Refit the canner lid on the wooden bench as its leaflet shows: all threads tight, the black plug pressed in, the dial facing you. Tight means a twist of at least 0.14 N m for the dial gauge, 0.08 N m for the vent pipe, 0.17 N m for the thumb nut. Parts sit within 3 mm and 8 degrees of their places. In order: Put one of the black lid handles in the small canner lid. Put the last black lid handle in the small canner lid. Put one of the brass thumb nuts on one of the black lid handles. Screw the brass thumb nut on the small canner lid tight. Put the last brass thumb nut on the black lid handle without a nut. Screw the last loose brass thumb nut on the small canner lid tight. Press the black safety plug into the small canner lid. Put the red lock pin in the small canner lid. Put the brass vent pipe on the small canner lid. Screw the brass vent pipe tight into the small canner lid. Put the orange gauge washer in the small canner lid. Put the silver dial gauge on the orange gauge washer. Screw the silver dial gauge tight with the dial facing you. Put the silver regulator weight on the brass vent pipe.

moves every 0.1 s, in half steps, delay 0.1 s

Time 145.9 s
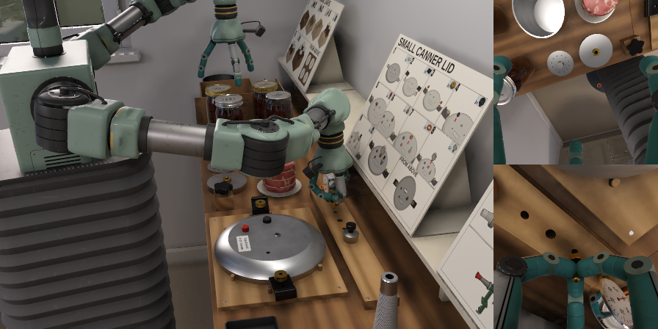C525 R544656527507600501471501596002t500492632i508505632m492505632e500595469 L484594595500600500528500404142t500582647i571459647m429459647e435548644

R438456452494394501500
R441472442492366503500
R447484439490354503500
R449490439490350503500
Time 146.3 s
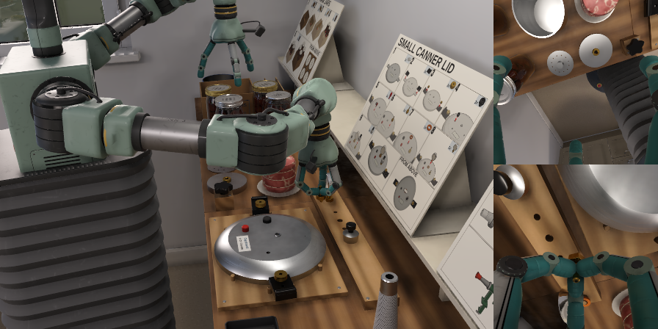C525 R535649520506600501424504565002t500492632i508505632m492505632e499588458 L484594595500600500528500404142t500582647i571459647m429459647e435548644

R451492439492348503500
R451492439492348503500
R449492439492346503500
R449492439492346503500
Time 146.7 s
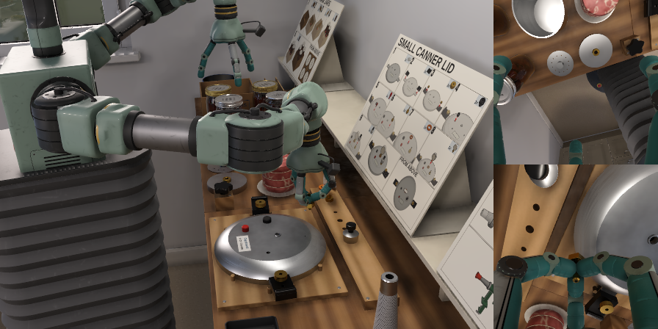C525 R527649510504600501401504486002t500492632i508505632m492504632e497583447 L484594595500600500528500404142t500582647i571459647m429459647e435548644

R449492439494346503500
R451492439494348503500
R451492439496348502500
R451492441496346502500
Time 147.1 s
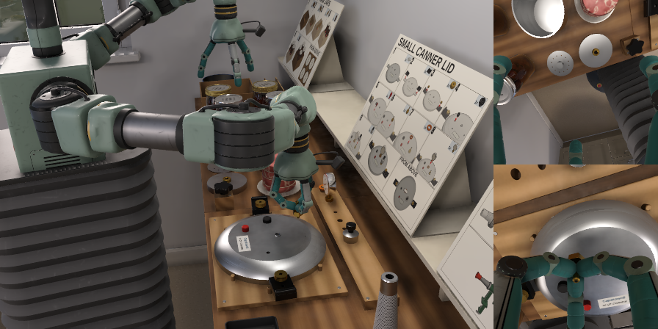C525 R519648500503600500446501416002t500492632i508505632m492505632e493577437 L484594595500600500528500404142t500582647i571459647m429459647e435548644

R451492439496346502500i492494493
R451492439496346502500
R451492439496348502500
R451492441496348502500
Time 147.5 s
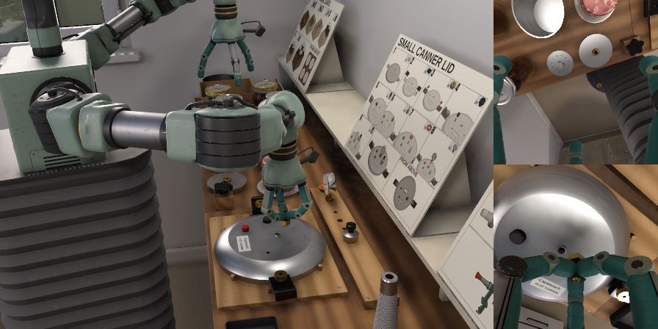C525 R512647490502600500528499404002t500492632i508505632m492504632e488572427 L484594595500600500528500404142t500582647i571459647m429459647e435548644

R454494445498356502500
R456496450498368502500
R465502460498394502500
R475512473498426502500
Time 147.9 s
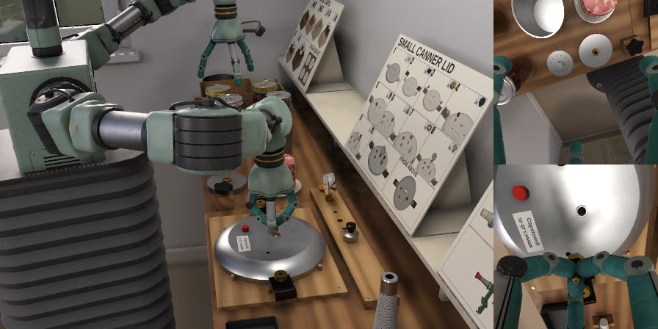C525 R505646481501600500588499452002t500492632i508505632m492504632e481569418 L484594595500600500528500404142t500582647i571459647m429459647e435548644

R486516483500458502500
R491512493500480502500
hold
hold
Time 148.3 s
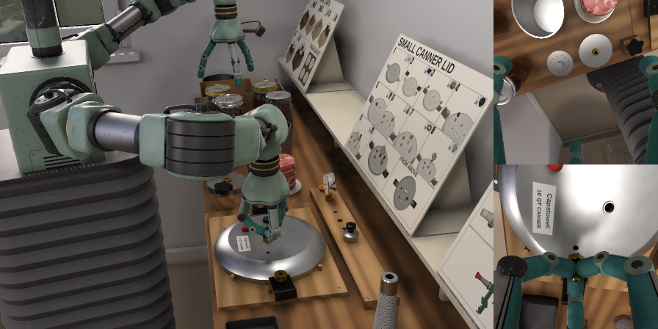C525 R503649478500600500597500477002t500492632i508505632m492504632e479570415 L484594595500600500528500404142t500582647i571459647m429459647e435548644

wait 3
R498496502
hold
hold
R498500502
R496504502500500498500
R496508502498500498500
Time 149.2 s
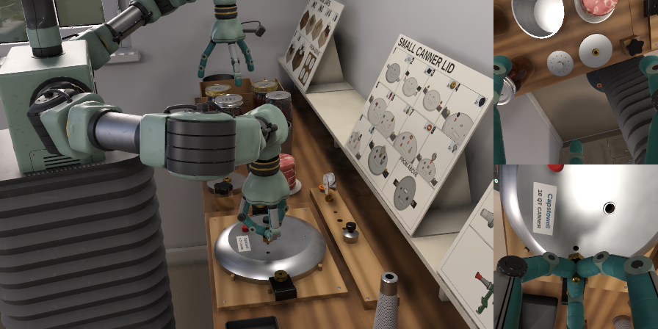C525 R503649478500600500597500477002t500492632i508505632m492504632e479570415 L484594595500600500528500404142t500582647i571459647m429459647e435548644

R496510500
R498510500
R498510500
R498512500
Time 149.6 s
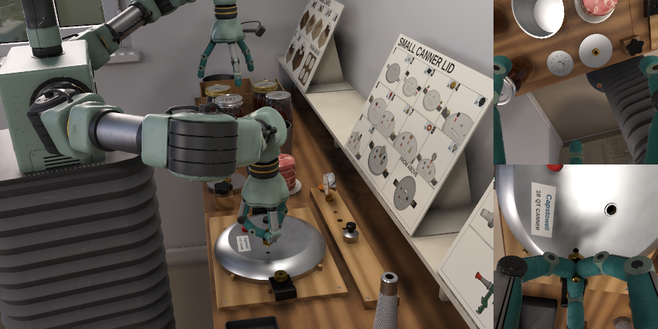C525 R503651479501600499597499477002t500492632i508505632m492504632e479570416 L484594595500600500528500404142t500582647i571459647m429459647e435548644

R498512500
R498512500
R498510500
R496510500
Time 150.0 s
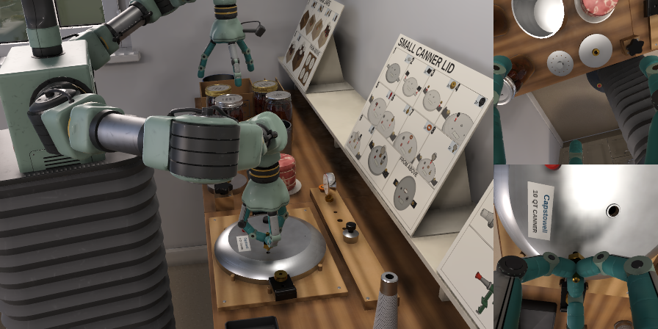C525 R503653479501600499597499477002t500492632i508505632m492504632e480571416 L484594595500600500528500404142t500582647i571459647m429459647e435548644

R496510500
R496510500
R498510502
R498508502
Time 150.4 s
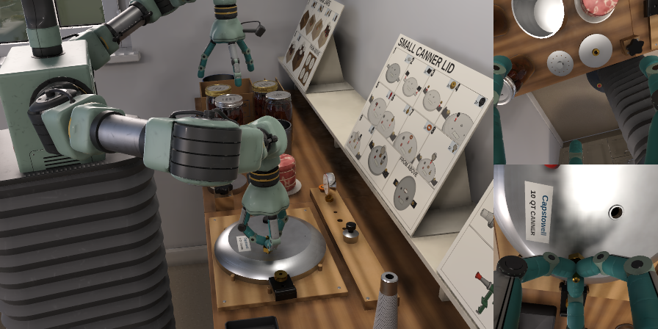C525 R502655479501600499597499477002t500492632i508505632m492504632e480573417 L484594595500600500528500404142t500582647i571459647m429459647e435548644

R498504502
R498496500
hold
hold
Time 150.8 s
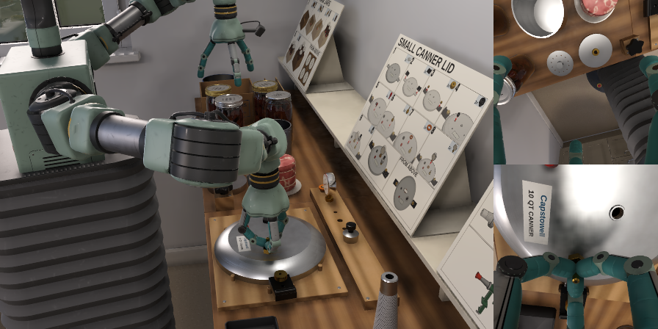C525 R503656478501600499597499477002t500492632i508504632m492504632e480573417 L484594595500600500528500404142t500582647i571459647m429459647e435548644

hold
hold
hold
R498496502500546498500
R498498502500594498500
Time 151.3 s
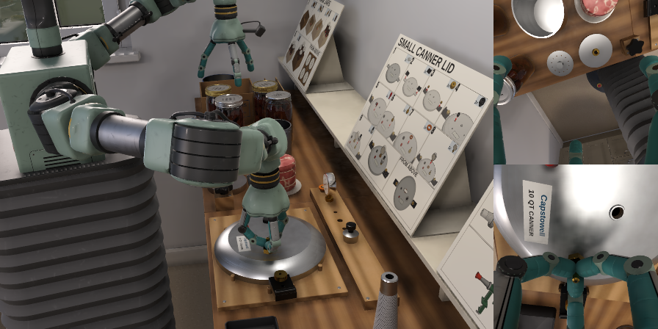C525 R503656478501600499597499477002t500491632i508504632m492504632e480573417 L484594595500600500528500404142t500582647i571459647m429459647e435548644

R498498502502634498500
R498498500502646500500
R498498500502648500500
R498498500500650500500
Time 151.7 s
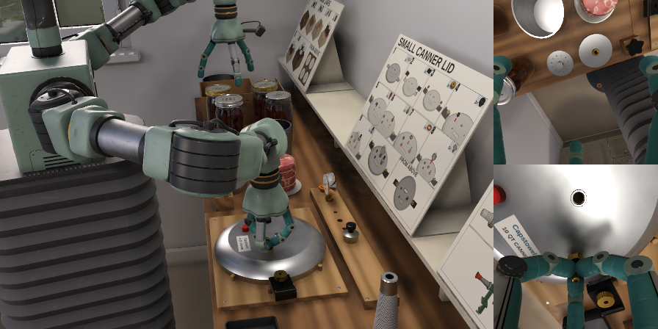C525 R503656478500600499560499420002t500491632i508504632m492505632e480576416 L484594595500600500528500404142t500582647i571459647m429459647e435548644

R498498500500650500500
R498498500500650500500e500520500
R498498500500650500500
R498498500500650500500
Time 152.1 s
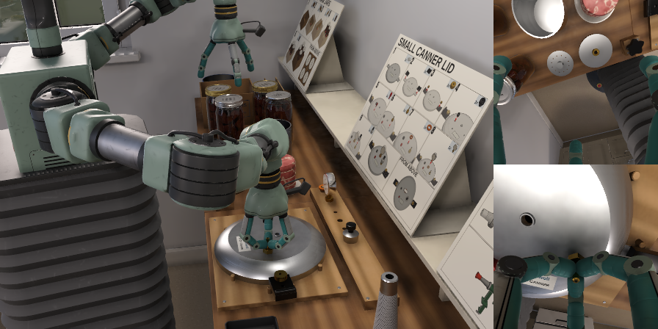C525 R503656478499600499481499402002t500491632i508504632m492505632e479580415 L484594595500600500528500404142t500582647i571459647m429459647e435548644

R498498500500650500500
R498498500500650498500
R498498500500650500500
R496498500500650500500
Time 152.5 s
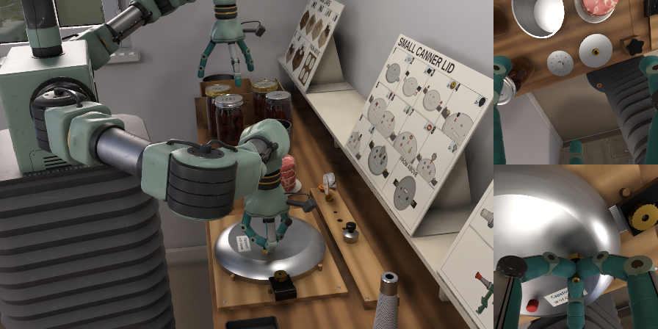C525 R503656478499600500414499449002t500491632i508504632m492505632e478584414 L484594595500600500528500404142t500582647i571459647m429459647e435548644

R496498500500650500500e498516498
R496498500500650500500
R496498500498650500500
R496498500500650500500
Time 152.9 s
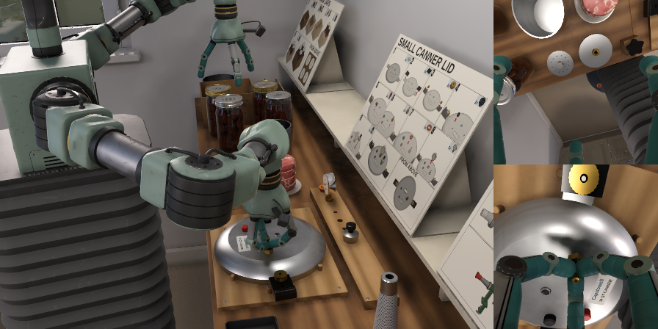C525 R503656478500600501402499519002t500491632i508504632m492505632e477587413 L484594595500600500528500404142t500582647i571459647m429459647e435548644

R496498500500650500500
R496498500500650500500
R496498502500650500500
R496498502500650500500
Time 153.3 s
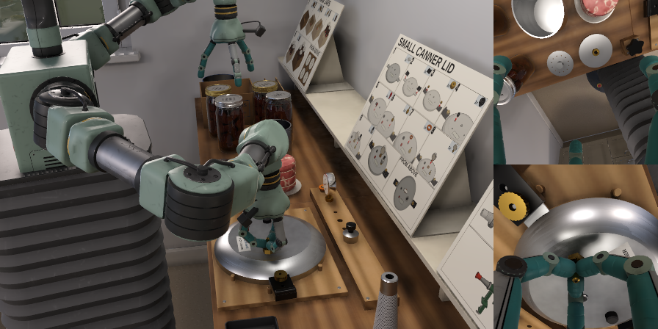C525 R503656478500600501458499591002t500491632i508504632m492505632e476591413 L484594595500600500528500404142t500582647i571459647m429459647e435548644

R496498502500650500500
R496498502500642500500
R496498502500604500500
R496498502500558500500
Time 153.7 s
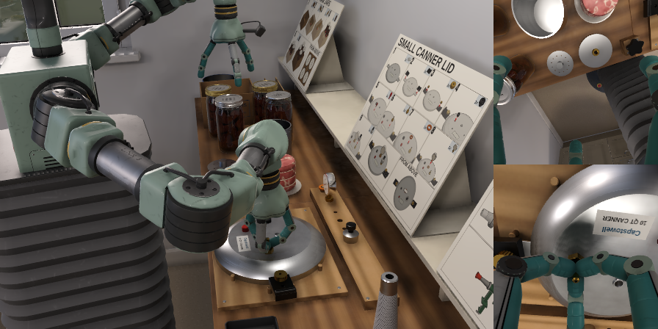C525 R503656478500600501537499593002t500491632i508504632m492505632e476595413 L484594595500600500528500404142t500582647i571459647m429459647e435548644

hold
hold
hold
hold
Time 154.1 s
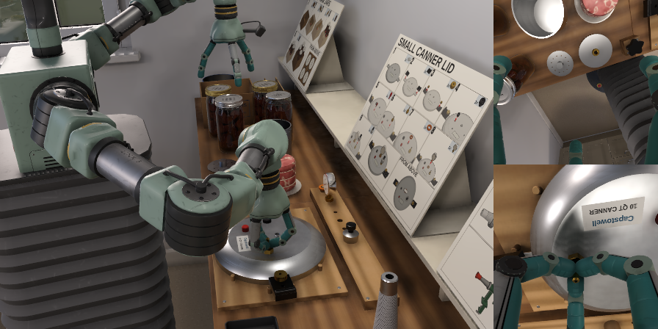C525 R503656478500600501553499585002t500491632i508504632m492505632e475597413 L484594595500600500528500404142t500582647i571459647m429459647e435548644

R496498502500494500500t500503498i496497497m504497497
R496498502500484500500t500501500i499500500m501500500e507490505
R498498502500444500500t500498500i501501500m499501500
R498498500500402500500t500497500i503501500m498501500
R498498500500366500500t500496500i504502500m497502500
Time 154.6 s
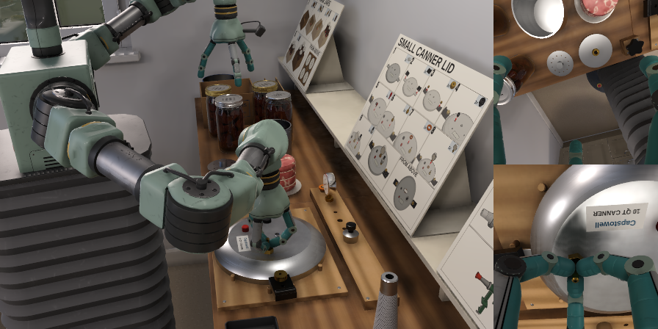C525 R502656478500600501539499592005t500490632i509505632m491505632e476596413 L484594595500600500528500404142t500582647i571459647m429459647e435548644

R498498500500354500500t500492500i507504500m493504500
R498496500500350500500t500490500i509506500m491506500
R498498500500350498500
R498496500500348498500
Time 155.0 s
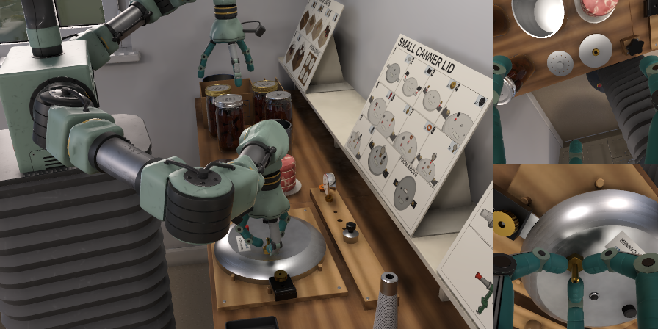C525 R502656478499600501461499592023t500480632i516509632m483510632e476592413 L484594595500600500528500404142t500582647i571459647m429459647e435548644

R498496500500348498500
R498496500500348500500e511470509
R498498500500350500500
R498498502500350500500
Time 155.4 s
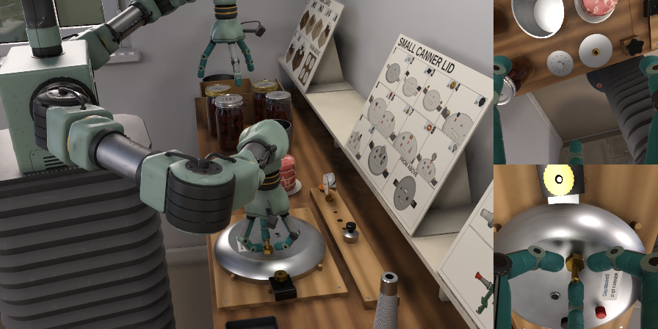C525 R503656478500600500405499532029t500478632i519511632m481511632e477588413 L484594595500600500528500404142t500582647i571459647m429459647e435548644

R498498502500350500500
R498498502500350500500
R498500500500350500500
R498500500500350500500
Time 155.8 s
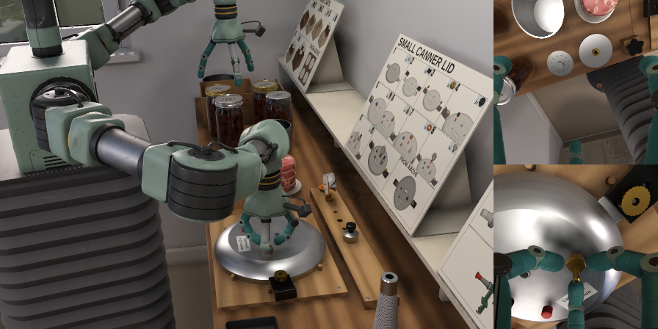C525 R503656479499600500413499451029t500478632i519511632m481512632e478584414 L484594595500600500528500404142t500582647i571459647m429459647e435548644

R496502500500348500500
R496502500500348500500
R496502500500348500500e509478507
R498502500500350500500
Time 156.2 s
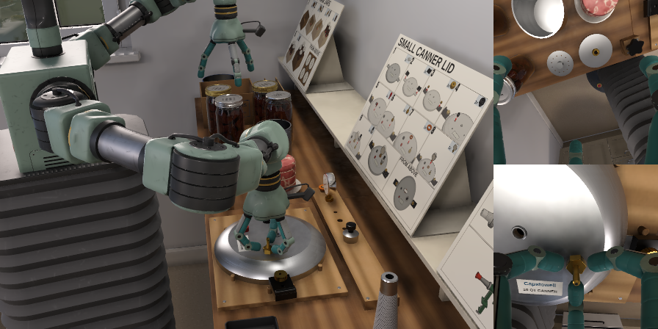C525 R503657478500600499479499402029t500478632i519511632m481512632e479581415 L484594595500600500528500404142t500582647i571459647m429459647e435548644

R498500500500350500500
R498502500500350500500
R498502500500350500500
R498502502502350500500e507478511
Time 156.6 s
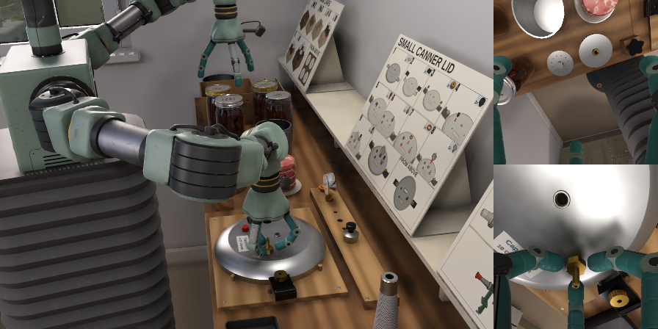C525 R503658478500600499559499419029t500478632i519511632m481512632e480578416 L484594595500600500528500404142t500582647i571459647m429459647e435548644

R498502500500350500500
R498502500500350500500
R498500500500356500500
R498500500500396500500
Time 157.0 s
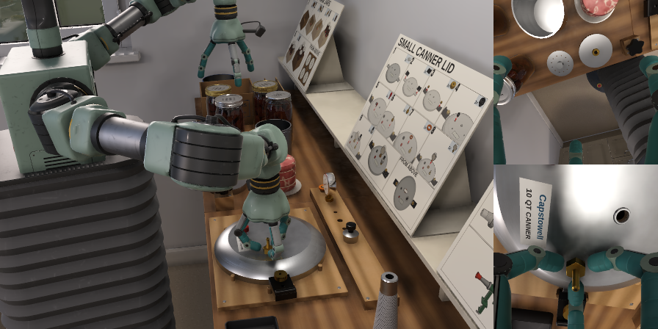C525 R503659478501600500599499490029t500478632i519511632m481512632e480574417 L484594595500600500528500404142t500582647i571459647m429459647e435548644

R496500500500442500500
R498498500
R496498500500494500500
hold
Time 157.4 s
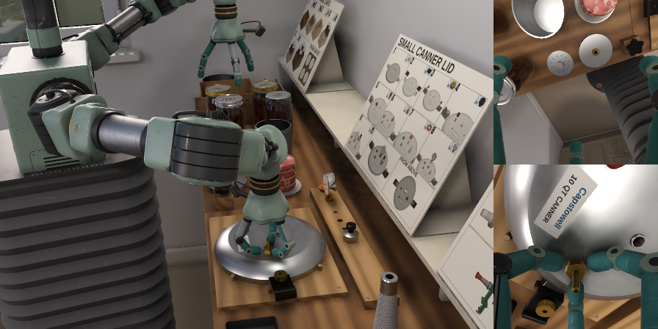C525 R503659478501600500597499525029t500478632i519511632m481512632e481573417 L484594595500600500528500404142t500582647i571459647m429459647e435548644

hold
hold
Rt500505500i496498500m504497500
hold
Rt500505500
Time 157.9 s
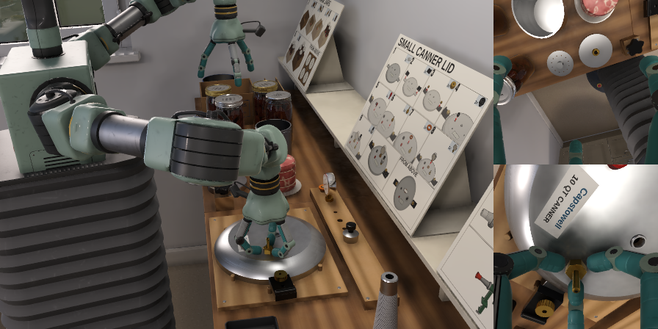C525 R503659478500600500597500526025t500480632i518510632m482510632e480573417 L484594595500600500528500404142t500582647i571459647m429459647e435548644

Rt500503500i496498500m504498500
Rt500503500i496498500m504498500
Rt500498500i496498500m502499500
R498496502500524500500t500501499i498498498m503498498
R498498500500566500500t500504497i494496495m507496495
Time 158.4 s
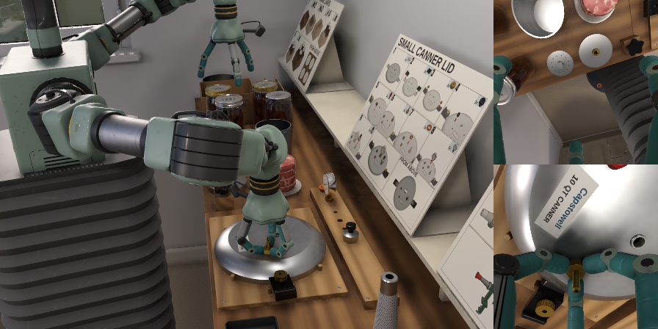C525 R503659478500600500597499526018t500484633i514509633m485508633e480573417 L484594595500600500528500404142t500582647i571459647m429459647e435548644

R498498500500606500500t500509495i489494491m512493491
R498498500500630500500t500508495m512493491
R498496500500638500500e500518498
R498496500500642500500
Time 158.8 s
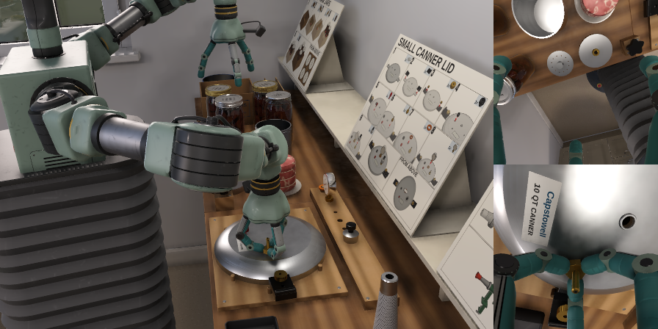C525 R503659478500600500598500480016t500484632i513508632m486508632e480575416 L484594595500600500528500404142t500582647i571459647m429459647e435548644

R498496500500642500500
R498496500500642500500
R498496500500640500500
R496496500498640500500
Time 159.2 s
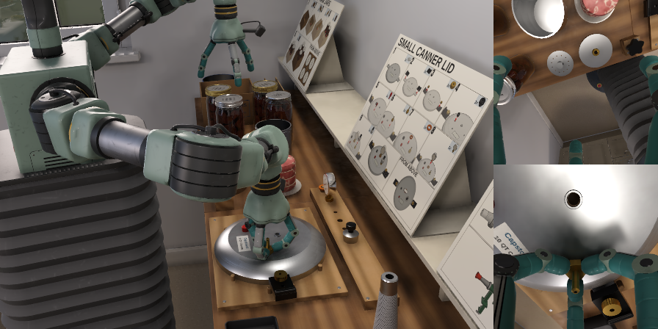C525 R503659478500600500555500416015t500484631i513508631m486507632e480578415 L484594595500600500528500404142t500582647i571459647m429459647e435548644

R496496500498640500500
R496496500498642500500
R496496500500642500500e500514502
R496496500500642498500
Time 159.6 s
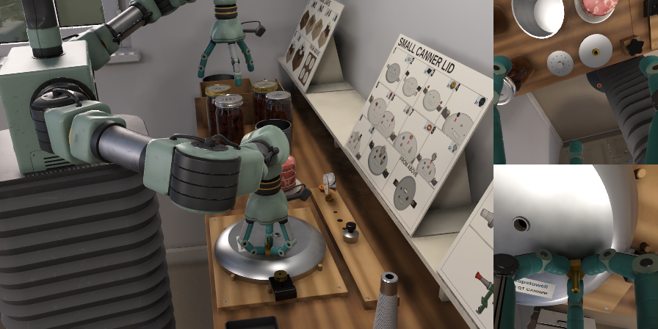C525 R503659478499600500480499402015t500485631i513508631m486507632e479582415 L484594595500600500528500404142t500582647i571459647m429459647e435548644

R496496500500640498500
R496496502500640500500
R498496502500640500500
R498496502500642500500
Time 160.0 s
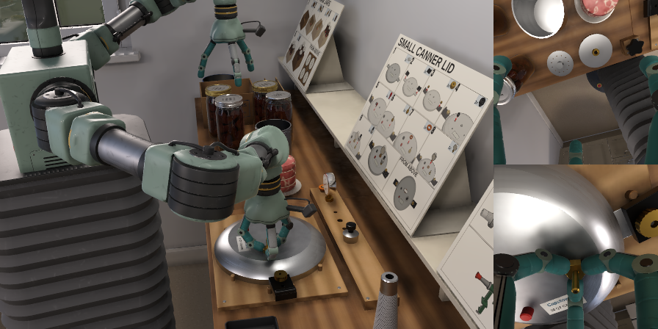C525 R503659478500600500416500445015t500484631i513508631m486507632e478585414 L484594595500600500528500404142t500582647i571459647m429459647e435548644

R498496502500642500500
R498496502500642500500
R498496502500640500500
R498496502500640500500
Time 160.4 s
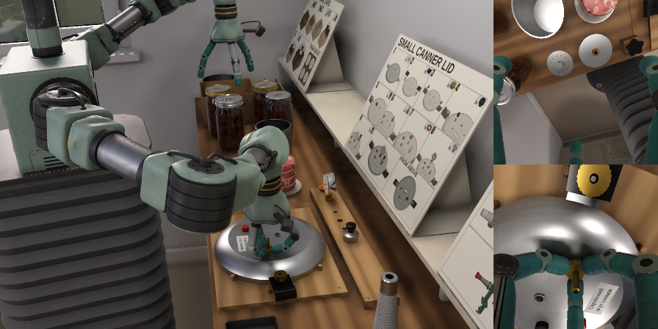C525 R503659478500600501402499521015t500485631i513508631m486507632e477589413 L484594595500600500528500404142t500582647i571459647m429459647e435548644

R498496502498640500500i490494493m512495492
R498496502500642500500e501518506
R498496502500642500500
R498496500500642500500
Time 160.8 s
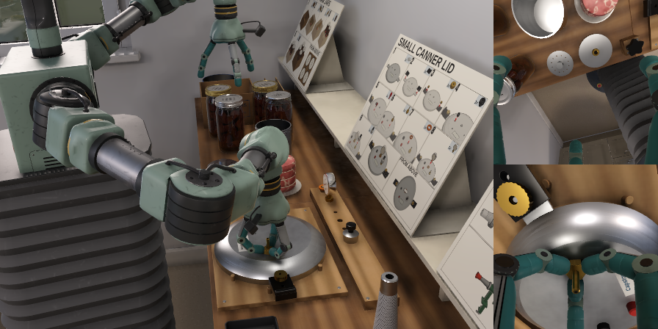C525 R503659478500600500446499584015t500485631i513508632m486508632e476593413 L484594595500600500528500404142t500582647i571459647m429459647e435548644

R498496500500640500500
R498496500500640500500
R498496502500618500500
R498496502500576500500
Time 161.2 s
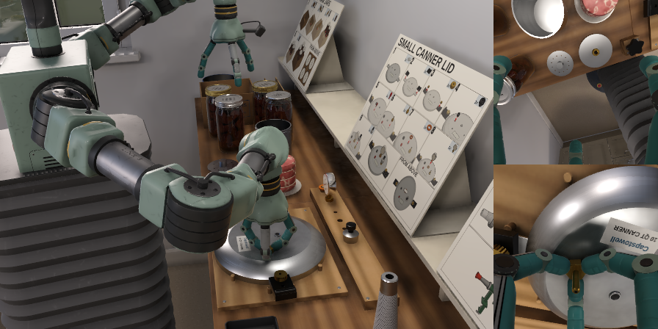C525 R503659478500600501521499598015t500485631i514508632m486508632e475596413 L484594595500600500528500404142t500582647i571459647m429459647e435548644

hold
hold
hold
hold
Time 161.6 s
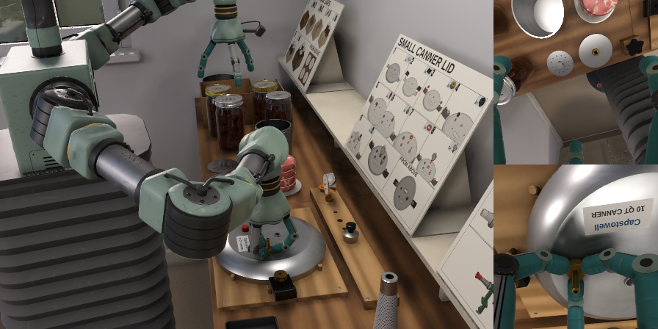C525 R503660478500600501552499585015t500485631i514508632m486508632e475598413 L484594595500600500528500404142t500582647i571459647m429459647e435548644

R498496500500496500500t500504498i494497497m506497497
R498496500500484500500t500501500i499500500m501500500
R498496500500444500500t500498500i501501500m499501500
R498498500500400500500t500497500i502501500m498501500
R498498500500364500500t500496499i503502499m497502499
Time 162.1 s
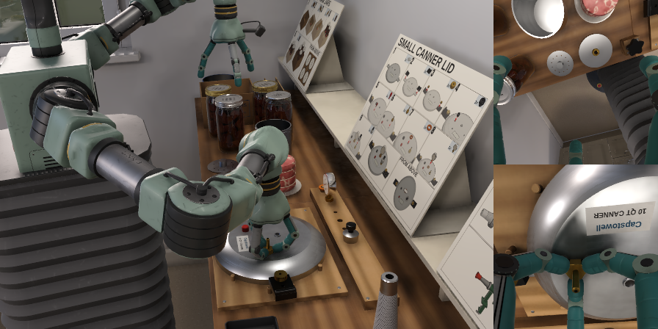C525 R503659478500600501545499589018t500483632i514508632m485508633e475598413 L484594595500600500528500404142t500582647i571459647m429459647e435548644

R496498500500350500500t500495500i504502500m496503500
R496498500500346500500i505502500e511472505
R496498500500346500500t500498501
R496498500500346500500i501501500
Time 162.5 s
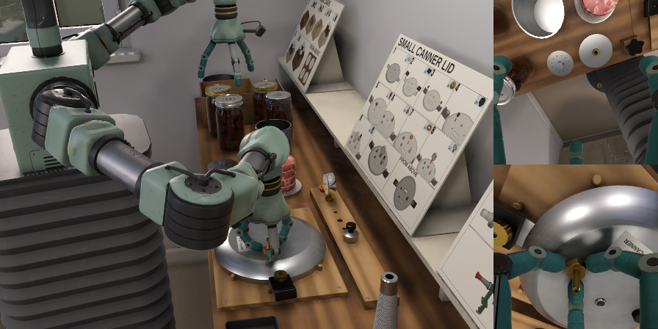C525 R503659478500600501469499595027t500478632i518511632m482511632e476594413 L484594595500600500528500404142t500582647i571459647m429459647e435548644

R498496502500346500500m499500500
R498496502500344498500
R498496502500344500500
R496498500500344500500e509474505
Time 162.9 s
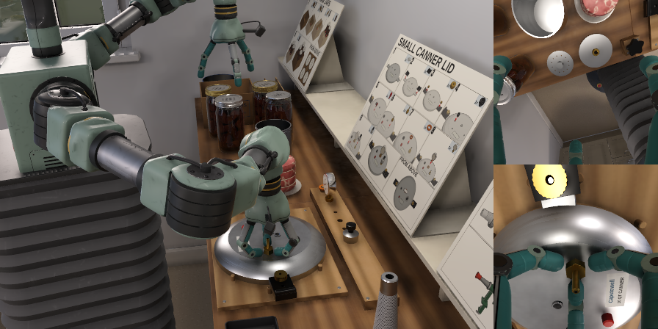C525 R503659478499600500408499538029t500477633i520512632m481511632e477590414 L484594595500600500528500404142t500582647i571459647m429459647e435548644

R498498500500346500500
R498496500500346500500
R498496500500346500500
R498496500500344500500
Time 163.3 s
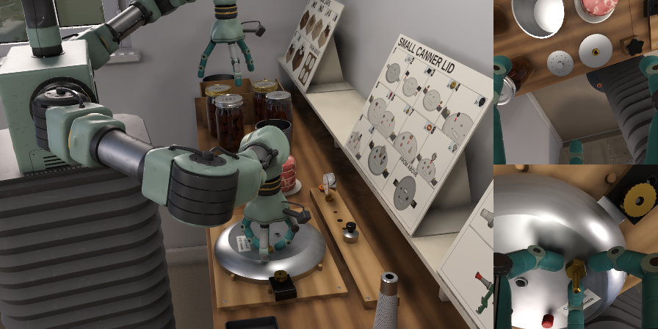C525 R503660478499600500407499464029t500478633i520512632m481511632e478586414 L484594595500600500528500404142t500582647i571459647m429459647e435548644

R496498500500344500500e509472507
R496498500500344500500
R498496500500346500500
R498496500500346500500
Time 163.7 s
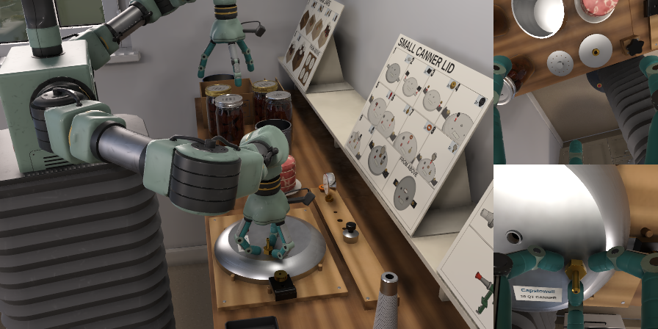C525 R503660478500600499478499402029t500478633i520512632m481511632e479582415 L484594595500600500528500404142t500582647i571459647m429459647e435548644

R498496500500346500500
R498498502500344500500
R496498500500344500500
R498496502500344500500
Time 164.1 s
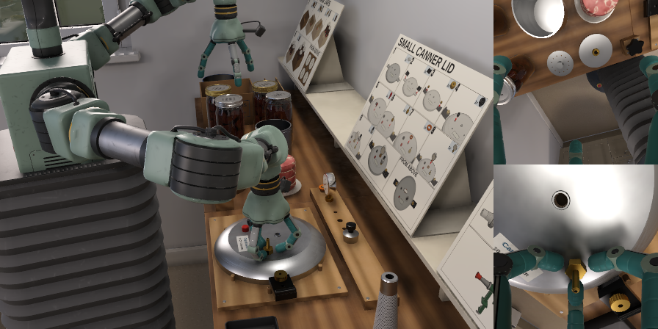C525 R503659478500600499560499420029t500478633i520512632m481511632e480578416 L484594595500600500528500404142t500582647i571459647m429459647e435548644

R498496500500354500500e507474511
R498496500500394500500
R498498500500440500500
hold
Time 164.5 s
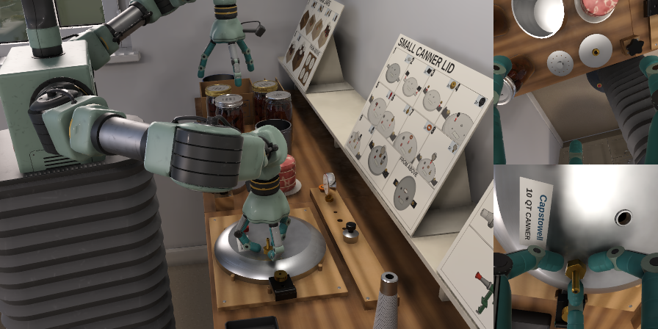C525 R503659478501600500599499488029t500478633i520512632m481511632e480574417 L484594595500600500528500404142t500582647i571459647m429459647e435548644

hold
hold
hold
Rt500505500i496497500m504498500
hold
